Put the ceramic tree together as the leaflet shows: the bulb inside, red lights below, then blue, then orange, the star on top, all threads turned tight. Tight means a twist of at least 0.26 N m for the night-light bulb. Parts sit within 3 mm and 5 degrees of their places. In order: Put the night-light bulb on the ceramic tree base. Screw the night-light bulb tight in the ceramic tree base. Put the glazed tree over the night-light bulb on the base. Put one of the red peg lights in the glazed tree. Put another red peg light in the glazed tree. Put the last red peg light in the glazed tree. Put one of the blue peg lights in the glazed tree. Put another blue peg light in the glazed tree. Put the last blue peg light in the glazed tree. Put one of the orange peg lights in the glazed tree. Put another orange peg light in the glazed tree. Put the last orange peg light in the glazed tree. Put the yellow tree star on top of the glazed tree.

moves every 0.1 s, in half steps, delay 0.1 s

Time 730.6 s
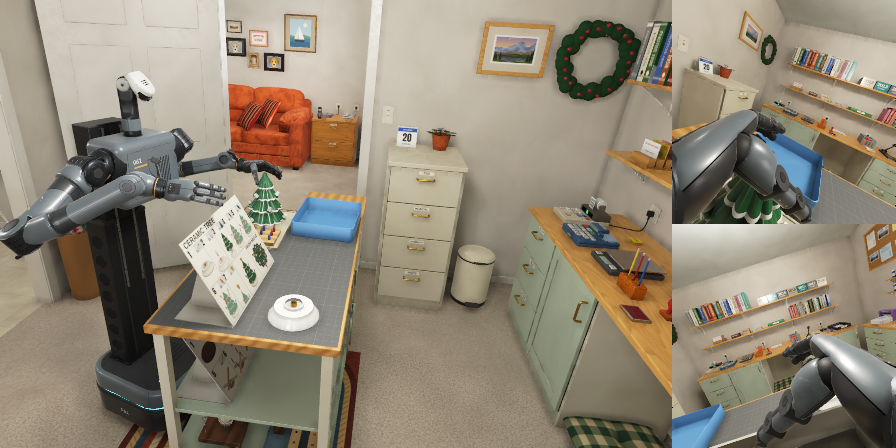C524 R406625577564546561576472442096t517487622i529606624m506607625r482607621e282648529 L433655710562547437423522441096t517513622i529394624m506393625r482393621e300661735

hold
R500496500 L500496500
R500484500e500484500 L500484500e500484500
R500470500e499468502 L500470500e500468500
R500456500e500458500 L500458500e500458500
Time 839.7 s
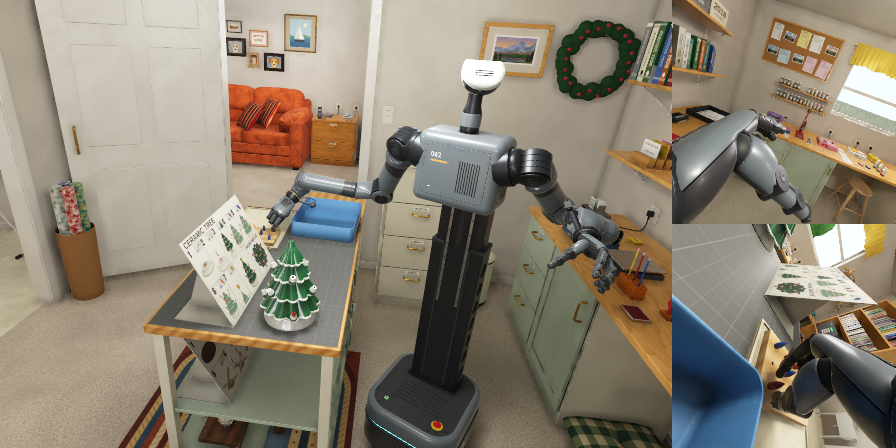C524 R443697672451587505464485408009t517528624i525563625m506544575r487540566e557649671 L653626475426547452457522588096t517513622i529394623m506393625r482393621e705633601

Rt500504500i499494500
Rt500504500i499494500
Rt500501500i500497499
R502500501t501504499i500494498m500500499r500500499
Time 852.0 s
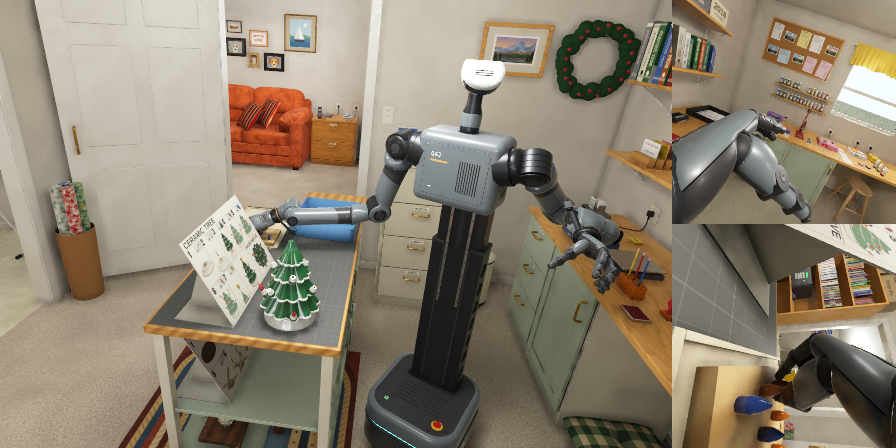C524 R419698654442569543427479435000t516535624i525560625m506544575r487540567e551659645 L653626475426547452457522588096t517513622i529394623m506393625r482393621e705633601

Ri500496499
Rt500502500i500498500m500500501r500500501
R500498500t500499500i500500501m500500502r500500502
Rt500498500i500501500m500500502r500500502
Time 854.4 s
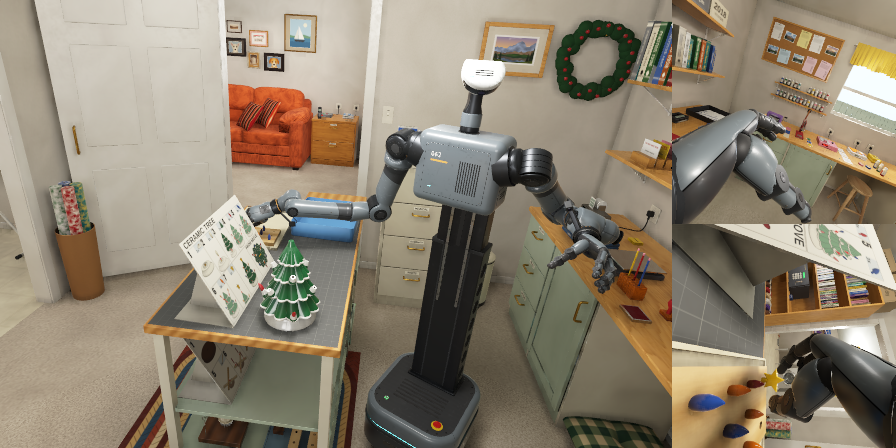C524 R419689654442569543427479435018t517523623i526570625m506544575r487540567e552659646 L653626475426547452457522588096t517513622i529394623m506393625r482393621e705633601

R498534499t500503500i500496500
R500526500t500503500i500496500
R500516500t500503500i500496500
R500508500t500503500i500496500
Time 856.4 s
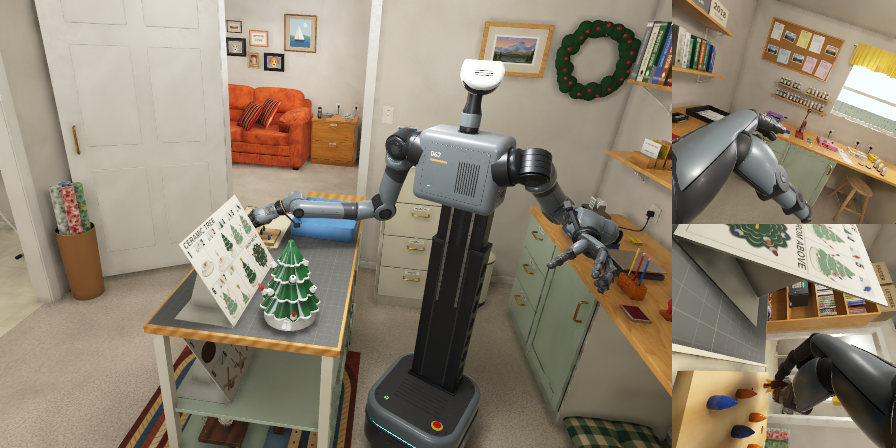C524 R425687650436567539433477429000t517534623i524557624m506544568r487540560e560659652 L653626475426547452457522588096t517513622i529394623m506393625r482393621e705633601

R614474434502458514500m500501499r500501499
R614478434502456514500
R612482430502454514500
R608484428502452514500
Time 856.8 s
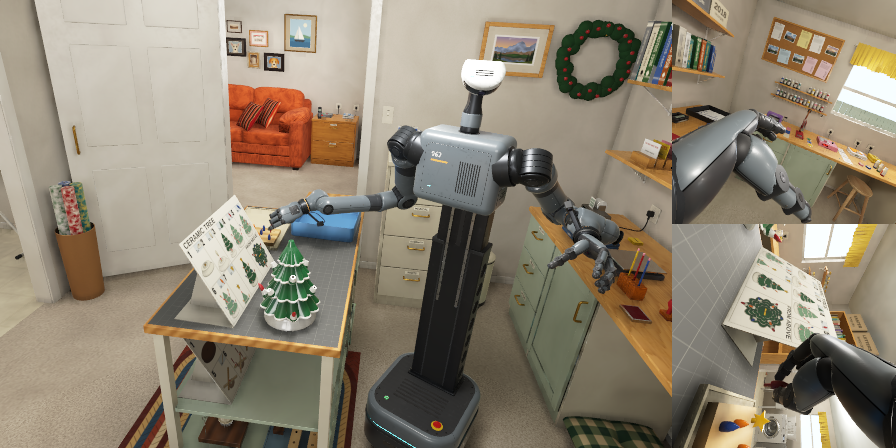C524 R449680636421558520459474412001t517534623i524557624m506545566r487542558e581650669 L653626475426547452457522588096t517513622i529394623m506393625r482393621e705633601

R603484421502452514500
R599486416502450514500
R592488409504446515500
R587490402503444517500
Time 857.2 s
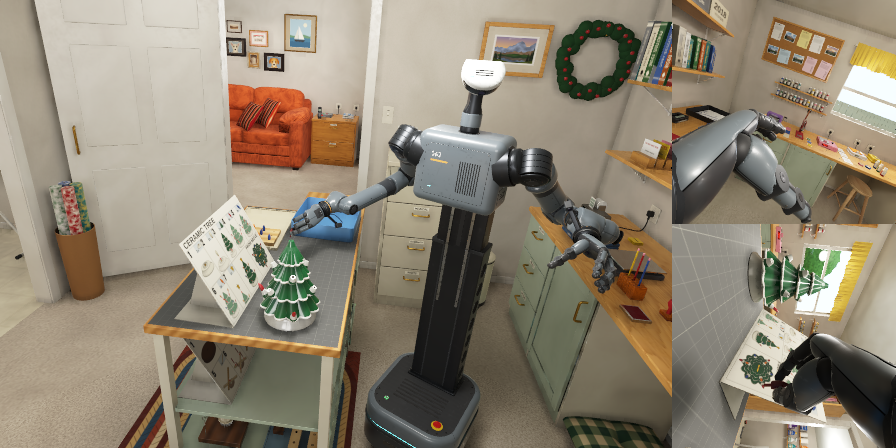C524 R471676619413549493494474404001t517534623i524557624m506545565r487542558e587630688 L653626475426546452457522588096t517513622i529394623m506393625r482393621e705633601

R581490398504442518500
R573492395504442518500
R560494388504440518500
R549496380503438520500e344478494
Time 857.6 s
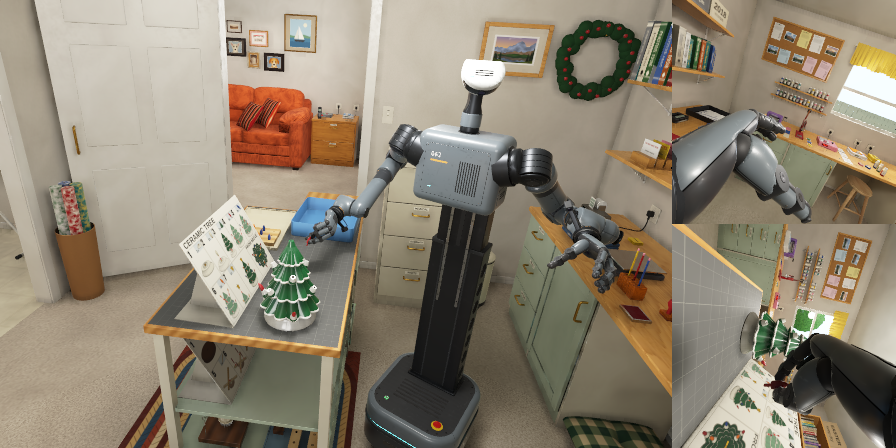C524 R488673596417538460535480409001t517534623i524557624m506545565r487542558e571618698 L653626475426547452457522588096t517513622i529394623m506393625r482393621e705633601

R538500375503436520500
R526504374504438518500
R517508380506442516500
R509514391506448516500
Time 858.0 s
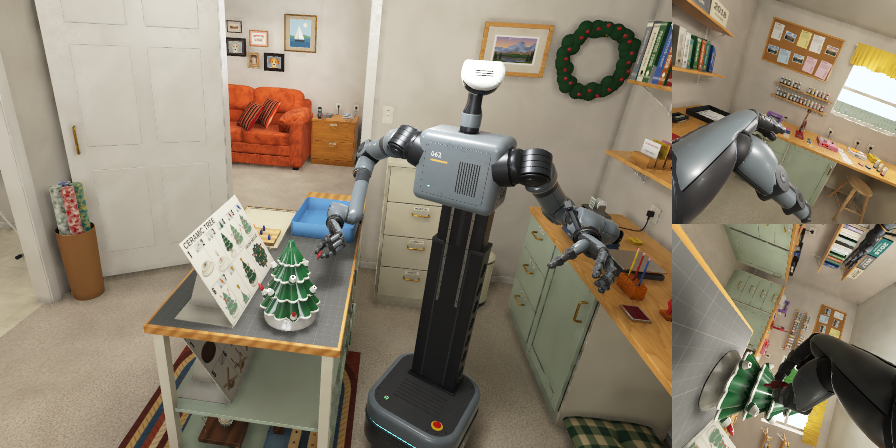C524 R499673569437529428573490433001t517534623i524557624m506545565r487542558e538616693 L653626475426547452457522588096t517513622i529394623m506393625r482393621e705633601

R496526423503466512500
R485534455503484507500
R490524480
R496508495502496501500
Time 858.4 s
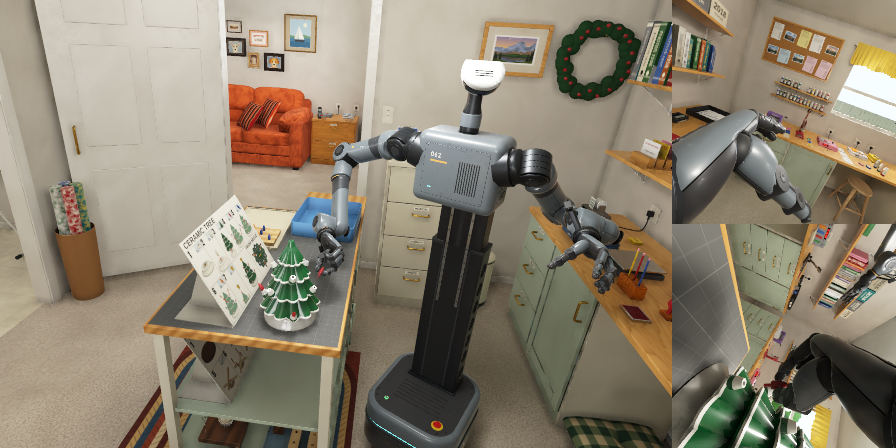C524 R499678551455527415588498453001t517534623i524557624m506545565r487542558e517617677 L653626475426547452457522588096t517513622i529394623m506393625r482393621e705633601

R499500502500498500500
hold
hold
R497504498
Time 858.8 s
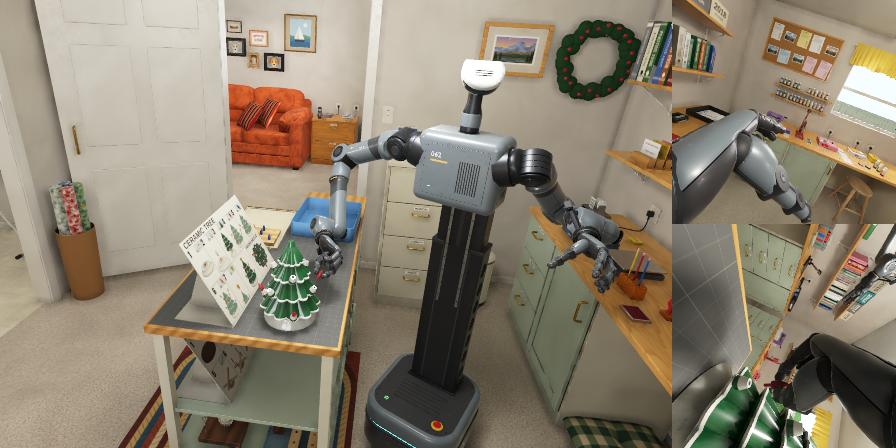C524 R499679551456527414589499454001t517534623i524557624m506545565r487542558e516617676 L653626475426547452457522588096t517513622i529394623m506393625r482393621e705633601

R497508498500498497500
R496510499498498496500
R496512499498498496500
R497512500500498497500
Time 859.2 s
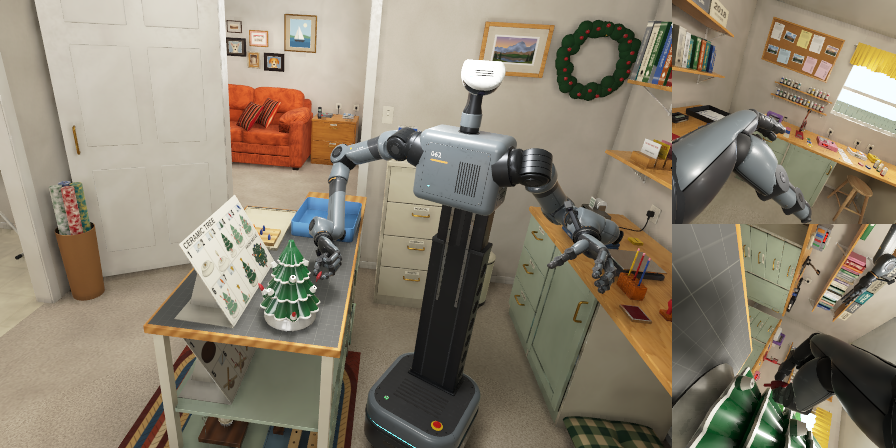C524 R498680551457527414589497455001t517534623i524557624m506545565r487542558e515617675 L653626475426547452457522588096t517513622i529394623m506393625r482393621e705633600

R496510499500498497500
R497510498
R496510495t503506498
R496510495
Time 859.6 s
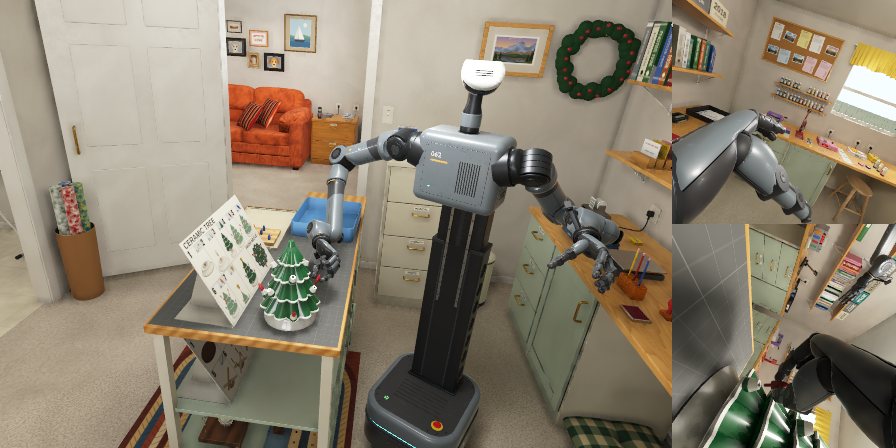C524 R497683550459527413590495456001t517534623i524557624m506545565r487542558e514618673 L653626475426547452457522588096t517513622i529394623m506393625r482393621e705633600

R495510497
R495510497
R496510495
R497510498
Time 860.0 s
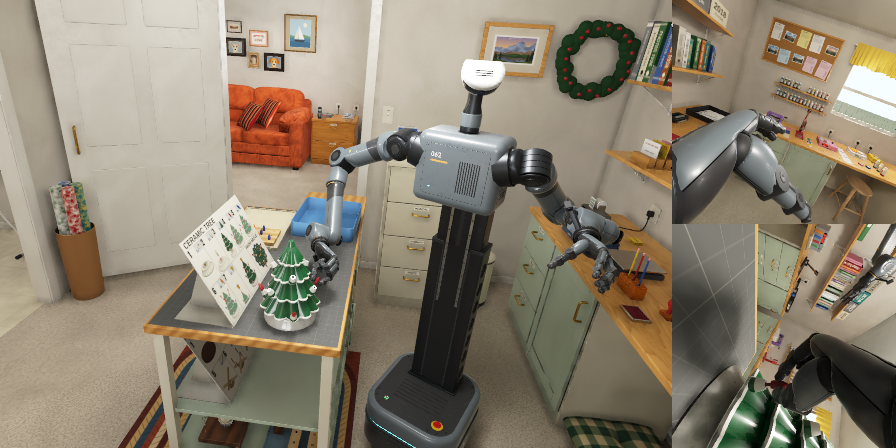C524 R496685549459527413590495456001t518533623i524557624m506545565r487542558e514620671 L653626475426547452457522588096t517513622i529394623m506393625r482393621e705633601

R497510498
R498506496
hold
R498502499
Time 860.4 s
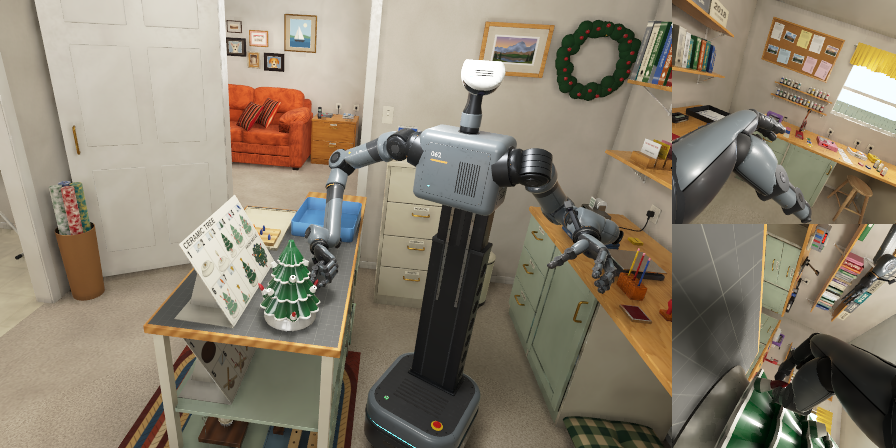C524 R496687549459527413590495456001t518534623i524557624m506545565r487542558e514621670 L653626475426547452457522588096t517513622i529394623m506393625r482393621e705633601

hold
Ri499495499
Rt501503499i500497499
R498500499t500499500i500500499
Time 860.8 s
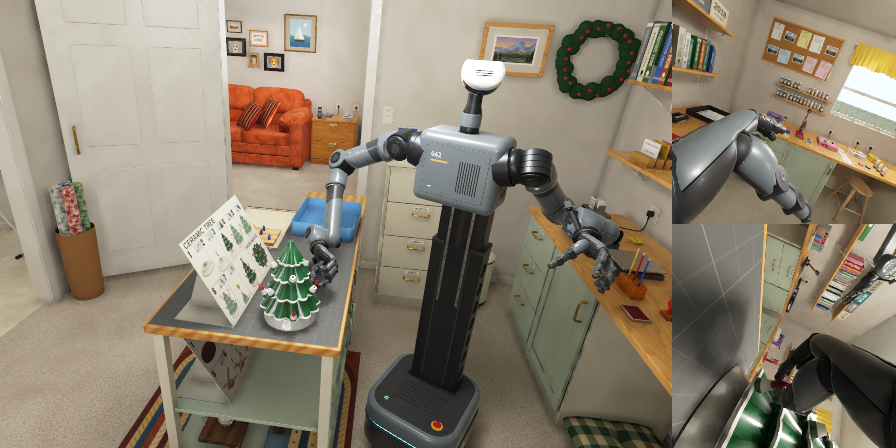C524 R496687549459527413590495456001t517534623i524557625m506545565r487542558e514621670 L653626475426547452457522588096t517513622i529394623m506393625r482393621e705633601

Ri500501500
R500500500t500498500i500502500
Rt500498500i500502500
Rt500497500i500503500
R500498500t500491500i501510500m500499504r500499503
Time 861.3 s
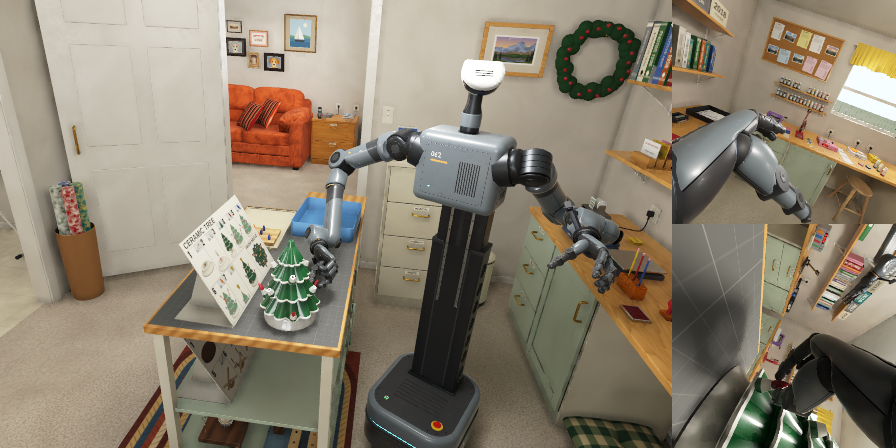C524 R496687549459527413590495456004t517531623i525559624m506545565r487542558e514621670 L653626475426547452457522588096t517513622i529394623m506393625r482393621e705633601

Ri501510500m500499506r500499505
R506484509i501508500m500499507r500499506
R513460524500504497500t500497501m500500505r500499505
R502456553500516493500m500500503
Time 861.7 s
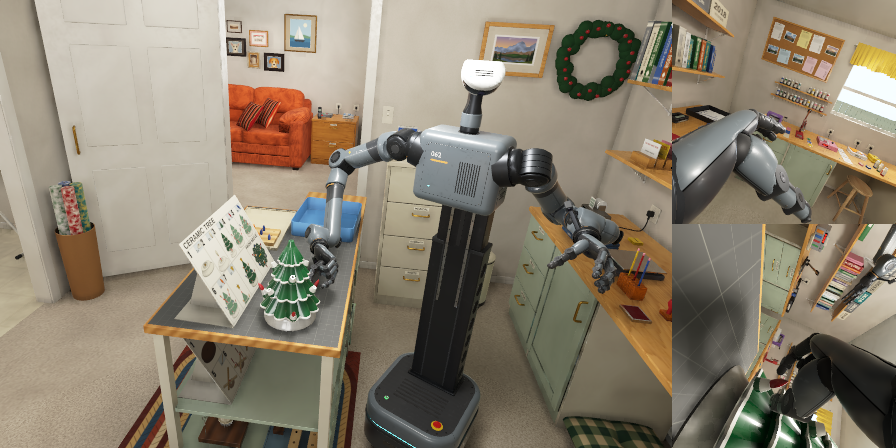C524 R496685549459527413590495456017t517523623i526570624m506544571r487541563e514620671 L653626475426547452457522588096t517513622i529394623m506393625r482393621e705633601

R475466586500534486500r500500502
R455482608501546478500m500500501e578474580
R443494614500552476500e588484573
R437500612500554476500e596496562
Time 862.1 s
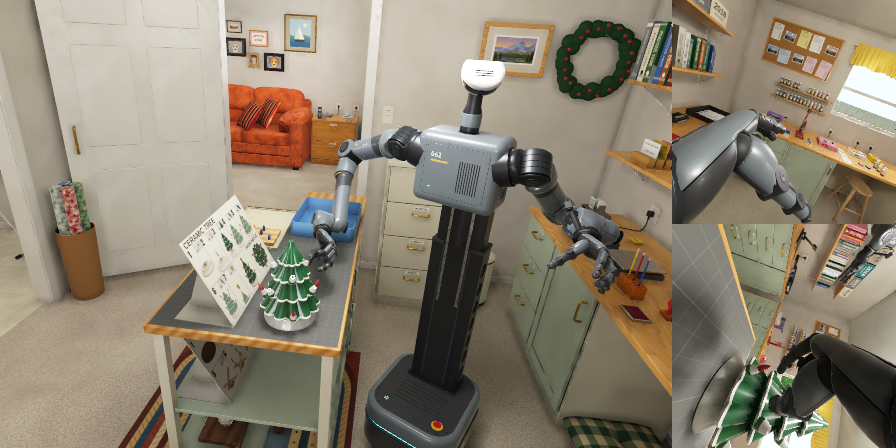C524 R492678566445533424577487438019t517521624i526571625m506544574r487540566e525613686 L653626475426546452457522588096t517513622i529394623m506393625r482393621e705633600

R431502613502556477500e599504551
R433502614502556477500
R433502614502556477500
R432500616501556474500
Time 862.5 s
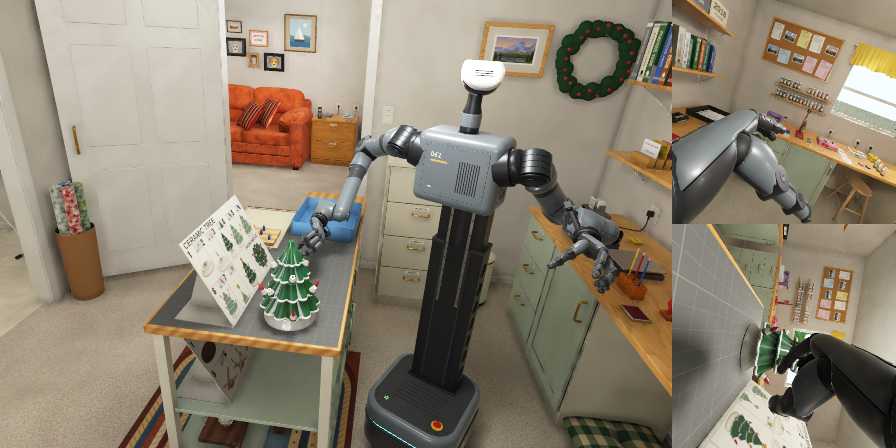C524 R477679590427546450544476414019t517521624i526571625m506544575r487540567e544612696 L653626475426547452457522588096t517513622i529394623m506393625r482393621e705633600

R432500616501556474500
R431502613503556475500
R428502614503558475500
R428502614503558475500
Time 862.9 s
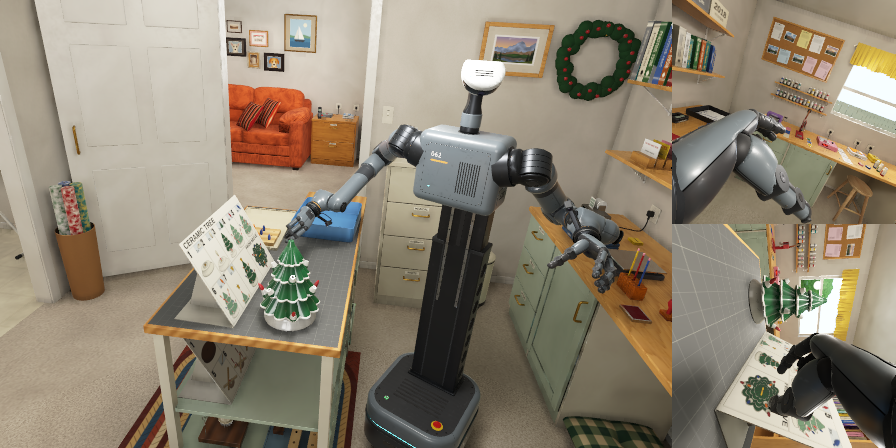C524 R462679615423561480503473404019t517521624i526571625m506544575r487540567e561618698 L653626475426547452457522588096t517513622i529394623m506393625r482393621e705633600

R431504613501556474500
R434508610500554476500e515576444
R435514604502550477500e494570444
R452528577503538482500e485554452
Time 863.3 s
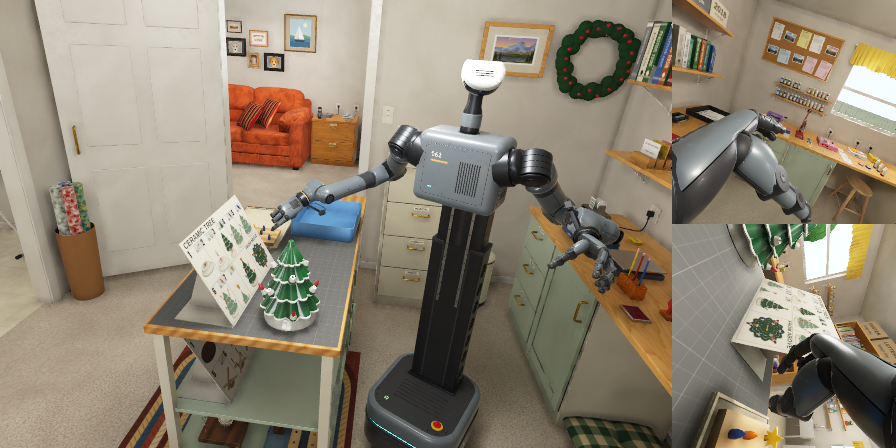C524 R448680640434575510461477411019t517521624i526571625m506544575r487540567e569633690 L653626475426547452457522588096t517513622i529394623m506393625r482393621e705633600

R475544541501522491500e487538466
R491540516501510496500e495524477
R498520503e499512487
R500504500502502501500e501504496
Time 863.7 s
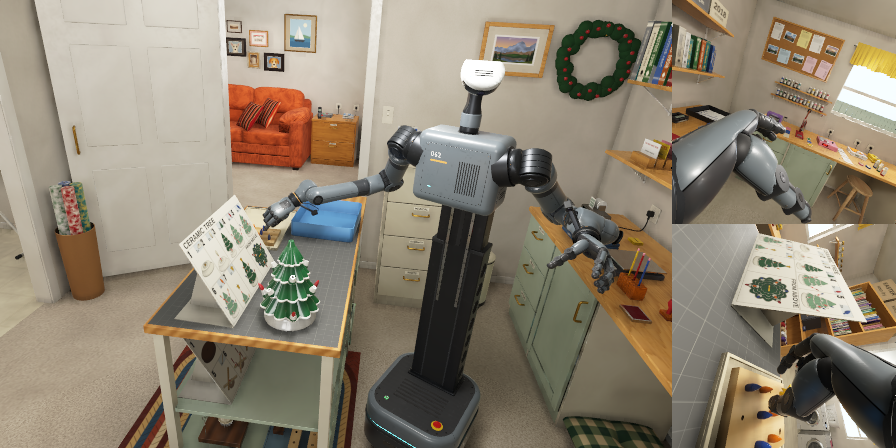C524 R441687652444580521444482419019t517521624i526571625m506544575r487540567e566641683 L653626475426547452457522588096t517513622i529394623m506393625r482393621e705633601

Re501502498
hold
Rt500502500
R500512500t500506499i500496500
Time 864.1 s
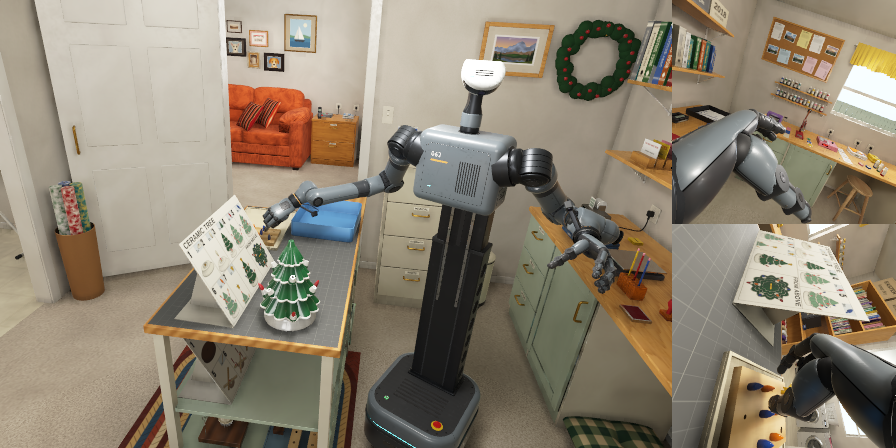C524 R441688652444580522443482420019t517521624i526571625m506544575r487540567e566641682 L653626475426547452457522588096t517513622i529394623m506393625r482393621e705633601

R500528500
R500538500t500505500
R500540500t500503500i500496500
R500532500t500503500
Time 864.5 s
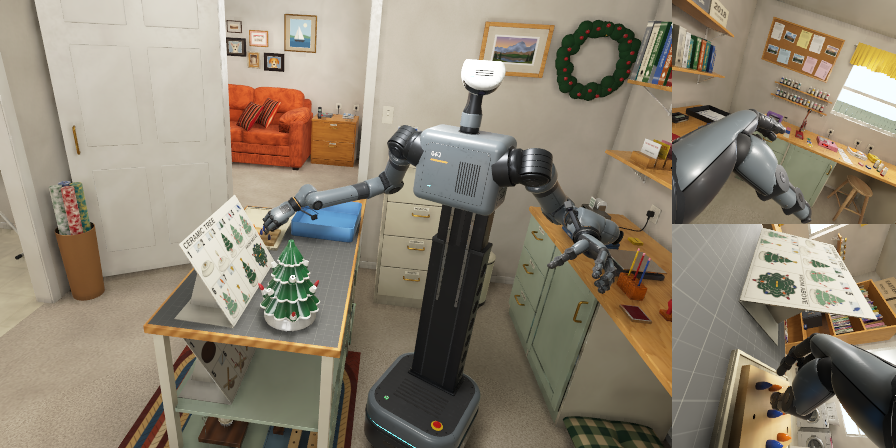C524 R441693652444580522443482420012t517527623i525567625m506544575r487540567e566642681 L653626475426547452457522588096t517513622i529394623m506393625r482393621e705633601

R500522500t500504500i500496500
R500512500i500496500
Rt500504500i500496500
Rt500504500i500496500
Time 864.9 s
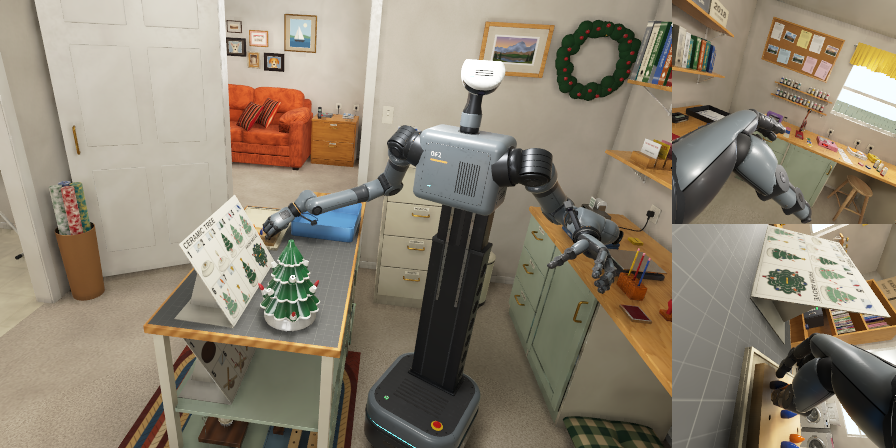C524 R441698652444580522443482420006t517531623i525563625m506544575r487540567e565643680 L653626475426547452457522588096t517513622i529394623m506393625r482393621e705633601

Rt500504500i500496500
Rt500504500i500496500
Rt500501499i500498499
Rt501505498i500495498m500500498r500500498
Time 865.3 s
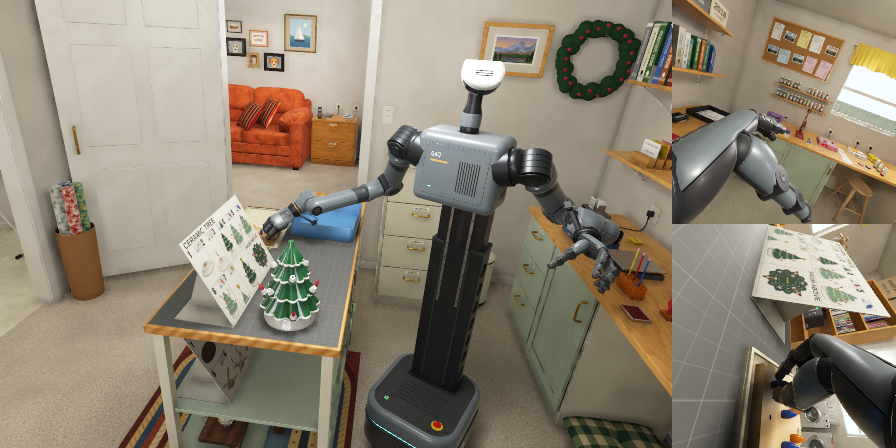C524 R441698652444580522443482420001t517534624i525559625m506544575r487540567e565643680 L653626475426547452457522588096t517513622i529394623m506393625r482393621e705633601

Rt501506498m500500497r500500497
Ri500495498m500500497r500500497
Rm500500497r500500497
Rm500500497r500500497
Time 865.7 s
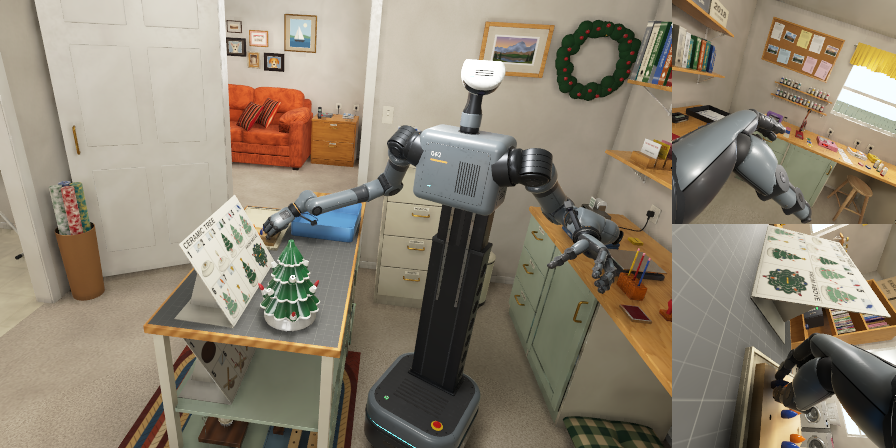C524 R441698652444580522443482420000t517535623i525559624m506544572r487540564e565643680 L653626475426547452457522588096t517513622i529394623m506393625r482393621e705633601

R500486500m500500497r500500497
R500464500m500500497r500500497
R502442484500496497500
R503428458499488494500m500500497r500501498
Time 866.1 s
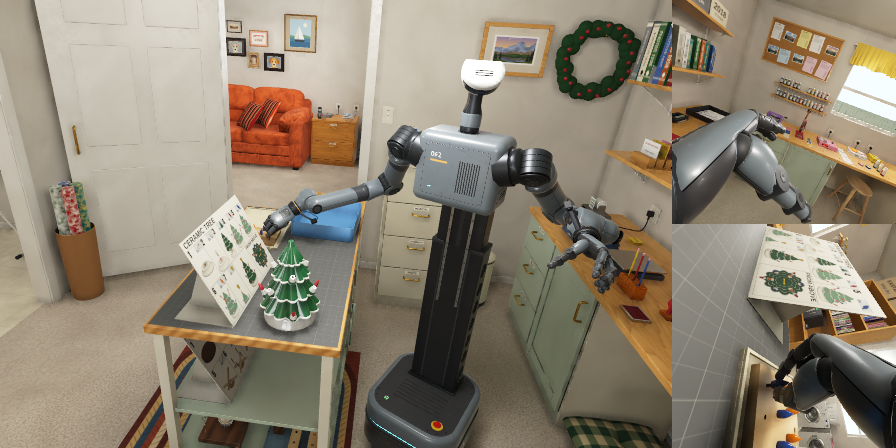C524 R441695652444580522443482420000t517535623i525559624m506544568r487541560e566643681 L653626475426547452457522588096t517513622i529394623m506393625r482393621e705633601

R505426427499478492500e471468531
R507430404500472490500
R508434390499468487500
R507438387500466486500
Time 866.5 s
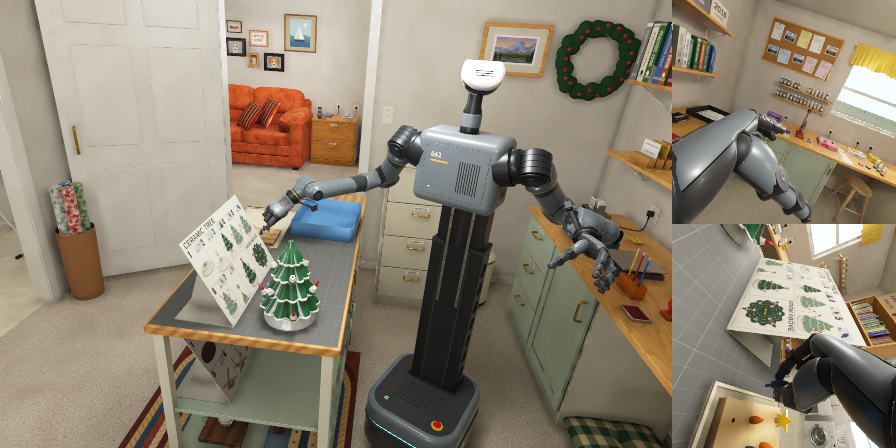C524 R442679638445583514454485412000t517535623i525559624m506544565r487541558e560636686 L653626475426547452457522588096t517513622i529394623m506393625r482393621e705633600

R507442387500464486500
R508446385499464484500
R509450381499464484500
R507454377498464486500
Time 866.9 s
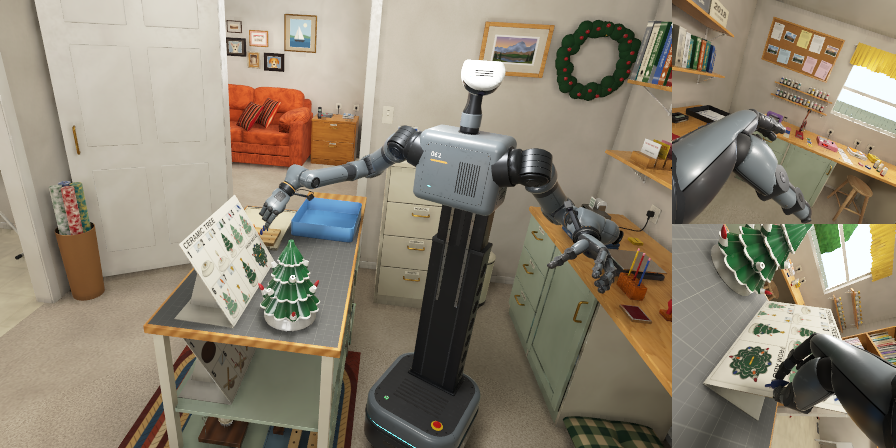C524 R445667613452588502477489403000t517535623i525559624m506544565r487541558e543627689 L653626475426547452457522588096t517513622i529394623m506393625r482393621e705633600

R507460377498464486500
R508466375499462484500e408482439
R509470374499462484500
R508476373499462484500
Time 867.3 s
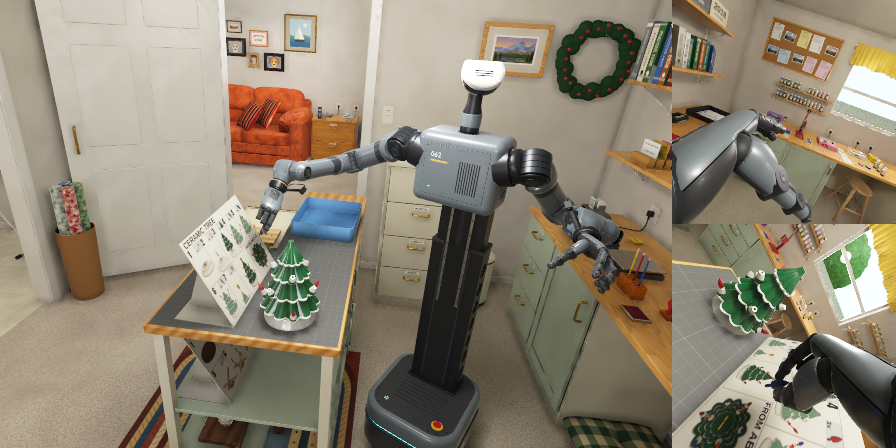C524 R447659586463592490503490400000t517535623i525559624m506544565r487541558e523622679 L653626475426547452457522588096t517513622i529394623m506393625r482393621e705633601

R508482373499462484500
R509486371497462483500
R509496371497462483500
R508504368499462484500
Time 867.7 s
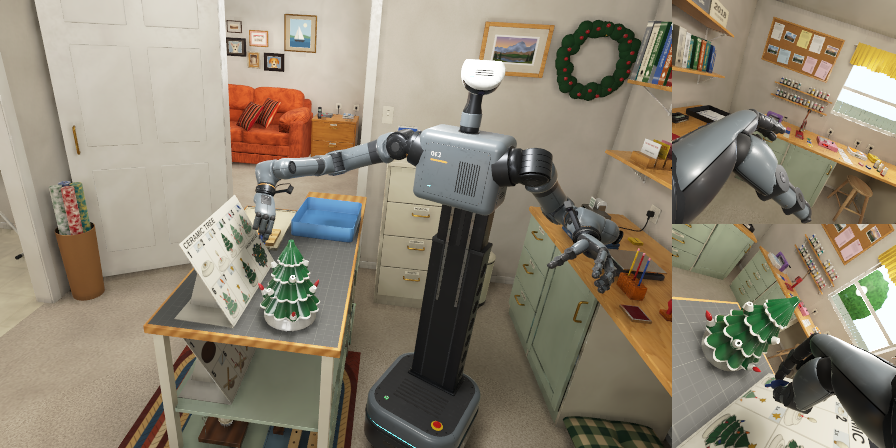C524 R449655559478596482529489405000t517535623i525559624m506544565r487541558e506620659 L653626475426547452457522588096t517513622i529394623m506393625r482393621e705633601

R508510368498462486500
R509514371498462486500
R512514388499468487500
R512512415499476492500
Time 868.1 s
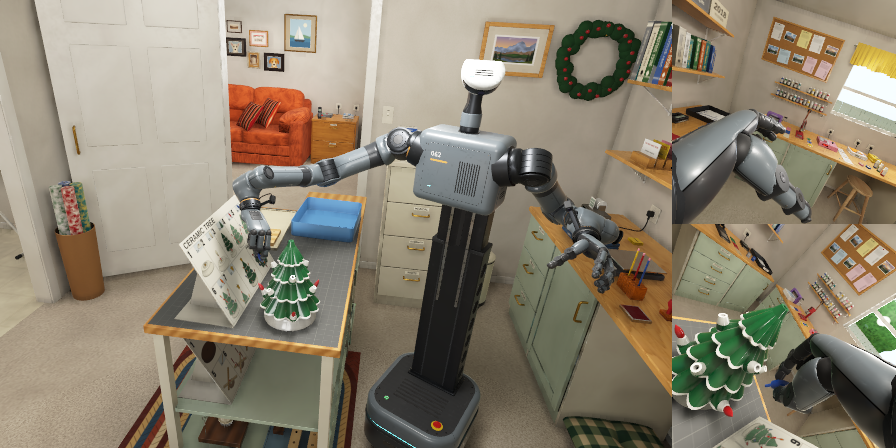C524 R451657531495597477553483417000t517535623i525559624m506544565r487541558e498619625 L653626475426547452457522588096t517513622i529394623m506393625r482393621e705633601

R510514438499482494500
R509516450499484494500
R514526470501488496500
R518536488501494498500
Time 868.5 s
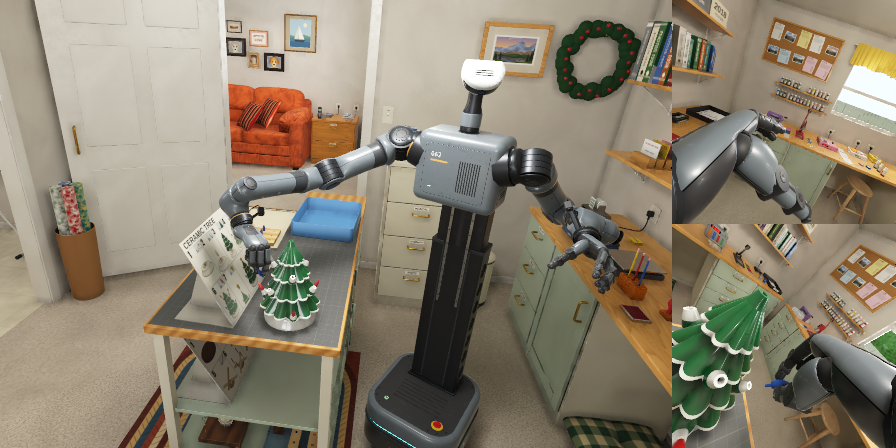C524 R454660516505597477565479427000t517535623i525559624m506544565r487541558e500611599 L653626475426547452457522588096t517513622i529394623m506393625r482393621e705633601

R510530500
hold
hold
hold
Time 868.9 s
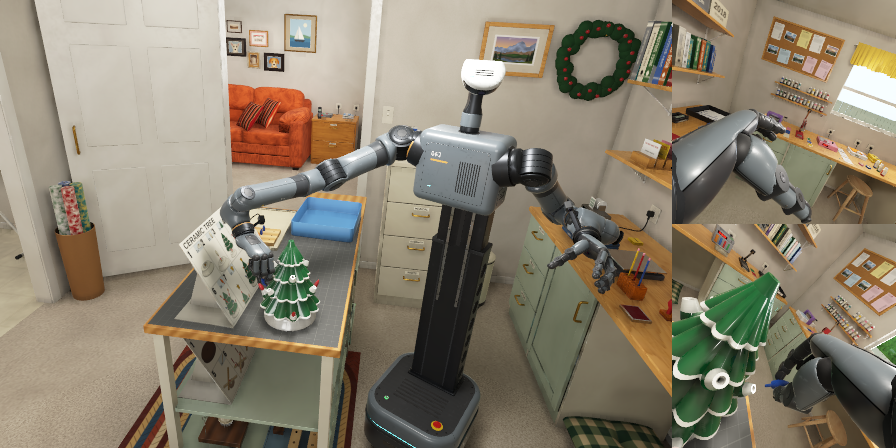C524 R457665514507597477567479429000t517535623i525559624m506544565r487541558e501611595 L653626475426547452457522588096t517513622i529394623m506393625r482393621e705633601

R500500500
R500504503498502499500
R499510504498502496500
R498512506497502493500
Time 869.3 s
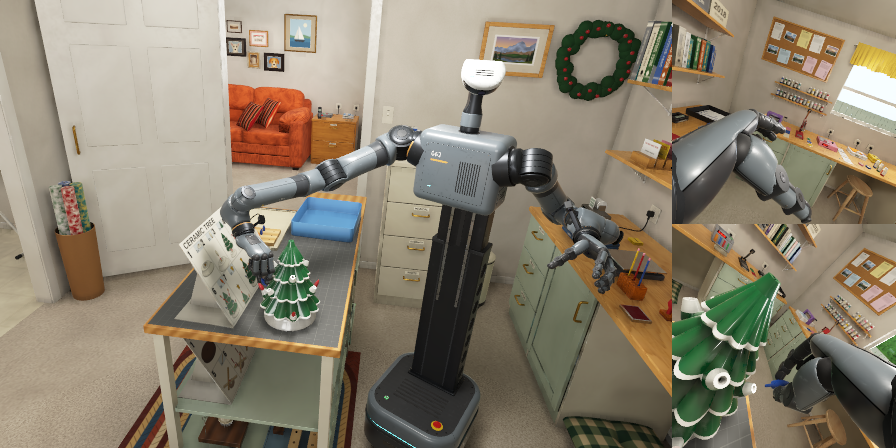C524 R457665514506597477566479428000t517535623i525559624m506544565r487541558e501612596 L653626475426547452457522588096t517513622i529394623m506393625r482393621e705633601

R499510504496502495500
R501510506498504496500
R501510506
R501508506500502497500
